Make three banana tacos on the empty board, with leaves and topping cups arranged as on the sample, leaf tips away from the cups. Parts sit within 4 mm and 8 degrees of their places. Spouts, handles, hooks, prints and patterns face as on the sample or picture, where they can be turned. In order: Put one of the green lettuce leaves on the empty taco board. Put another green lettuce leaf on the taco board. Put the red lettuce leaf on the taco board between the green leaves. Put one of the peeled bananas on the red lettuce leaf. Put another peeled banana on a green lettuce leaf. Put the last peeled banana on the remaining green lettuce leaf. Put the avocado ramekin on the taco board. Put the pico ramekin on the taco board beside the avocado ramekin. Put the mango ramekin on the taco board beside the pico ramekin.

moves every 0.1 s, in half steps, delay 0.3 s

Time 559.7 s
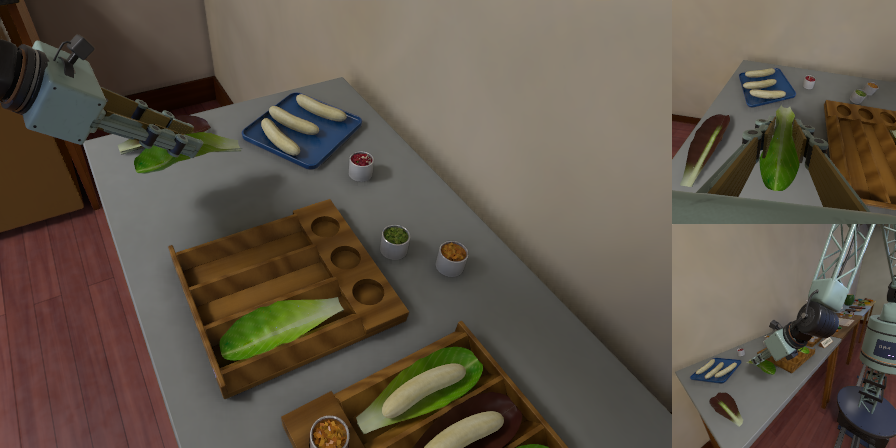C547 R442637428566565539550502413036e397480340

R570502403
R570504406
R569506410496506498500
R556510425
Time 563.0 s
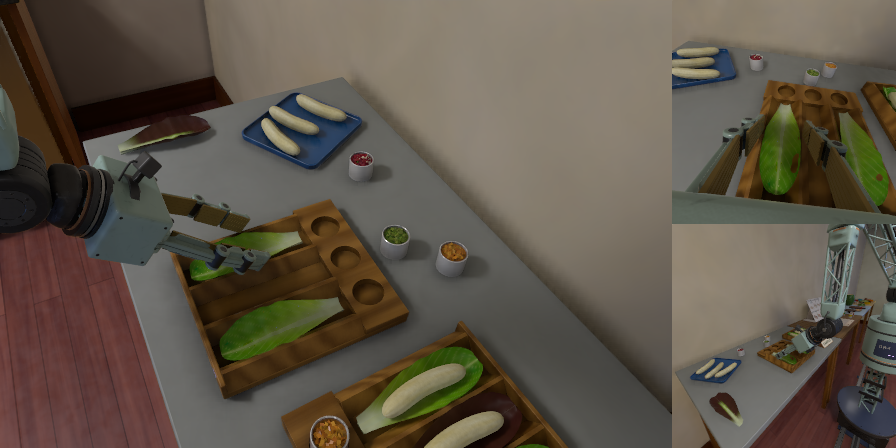C547 R470655389568564535546500411080e414483345

R500490500
R500480500
R500460500
R500444500
R500444500
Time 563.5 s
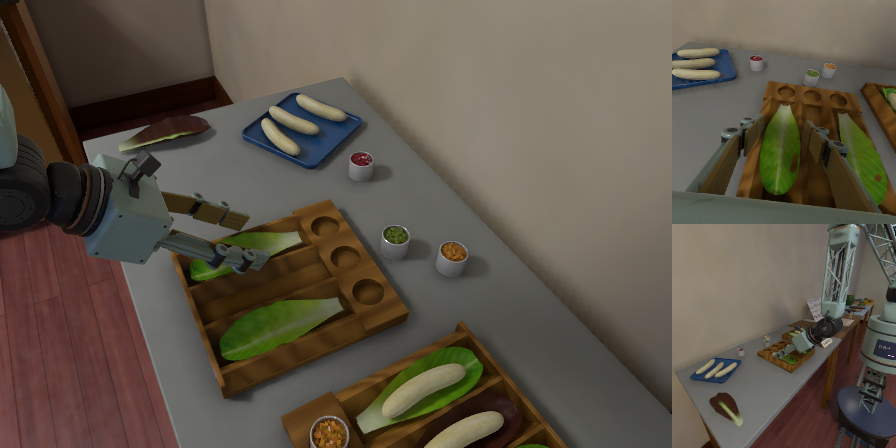C547 R470653389568564535546500411080e414482344

R500460500
R502478501500500500500
R500486500
hold
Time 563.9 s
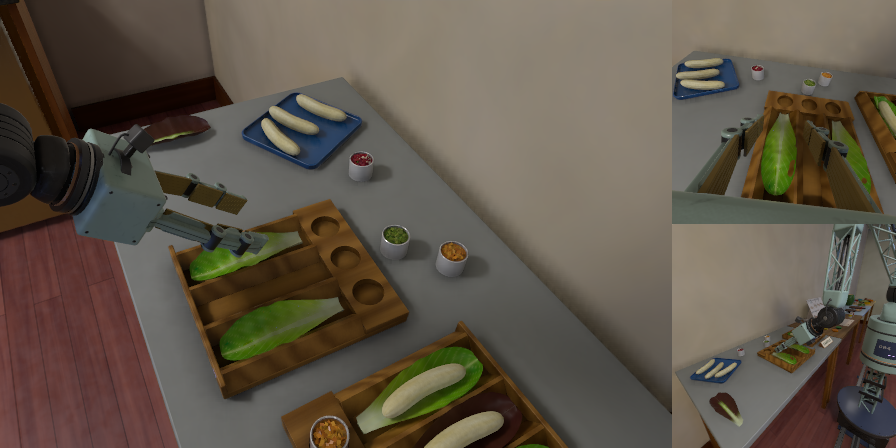C547 R470643389568565535546500411080e414473338

R500500500
hold
hold
hold
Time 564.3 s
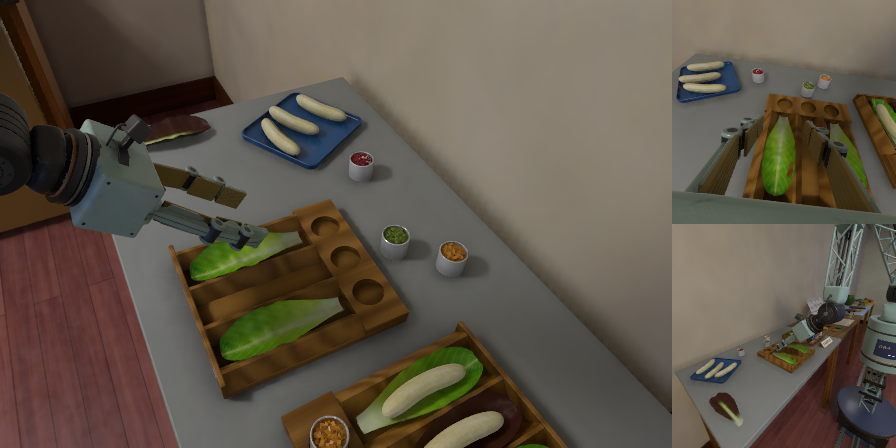C547 R470641389567565536546500411080e415470336

B505500500
B515500500
B527500500
B539501500
B548501500
